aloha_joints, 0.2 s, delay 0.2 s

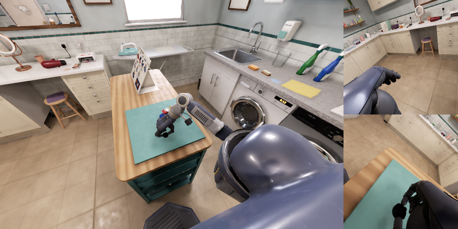R joints 65 50 -71 95 82 -89 -58, 431 -218 47, -1 0 -100, 20 98 0, 16, tips 17 25 107, 18 67 108, 6 45 63, -10 42 56, -22 41 51. L joints -37 -58 133 139 96 -90 27, 233 390 246, 35 -17 -92, -79 -58 -19, 96, tips 15 12 123, 21 -106 124, 4 -106 125, -13 -107 122, -28 -104 102. Torso joints 588. Base. Head -33 45. Camera 99 -44 592, 59 -39 -71, -55 -84 0
[-0.640, -1.008, 2.318, 2.423, 1.678, -1.562, 0.468, 1.00, 0.015, 0.012, 0.123, 0.021, -0.106, 0.124, 0.004, -0.106, 0.125, -0.013, -0.107, 0.122, -0.028, -0.104, 0.102, 1.141, 0.874, -1.237, 1.654, 1.428, -1.556, -1.007, 0.16, 0.017, 0.025, 0.107, 0.018, 0.067, 0.108, 0.006, 0.045, 0.063, -0.010, 0.042, 0.056, -0.022, 0.041, 0.051, 0.588, 0.000, 0.000, 0.000, -0.580, 0.791]

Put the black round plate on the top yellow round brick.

[-0.640, -1.008, 2.317, 2.423, 1.678, -1.562, 0.468, 1.00, 0.015, 0.012, 0.123, 0.021, -0.106, 0.124, 0.004, -0.106, 0.125, -0.013, -0.107, 0.122, -0.028, -0.104, 0.102, 0.966, 1.125, -1.090, 1.247, 1.611, -1.664, -1.189, 0.01, 0.017, 0.030, 0.104, 0.018, 0.059, 0.104, 0.006, 0.045, 0.062, -0.010, 0.042, 0.056, -0.021, 0.041, 0.051, 0.588, 0.000, 0.000, 0.000, -0.579, 0.791]
